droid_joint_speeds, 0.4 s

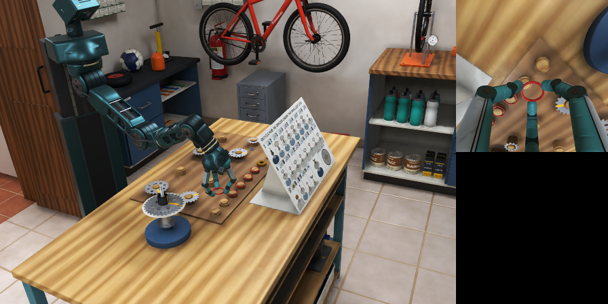R joints -17 56 61 14 -80 161, 663 208 83, 0 0 -100, -78 -63 0, 37, tips 0 -26 153, 24 14 153, -23 13 152. Torso joints 590. Base. Camera 1751 -421 849, -76 47 -45, 56 83 -7

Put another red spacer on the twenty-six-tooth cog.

[0.30, 0.18, 0.25, 0.01, -0.42, 0.08, 0.85, 0.000, 0.000, 0.000, 0.000, 0.000, 0.000, 0.000, 0.000, 0.000, 0.000, 0.000, 0.000, 0.000]
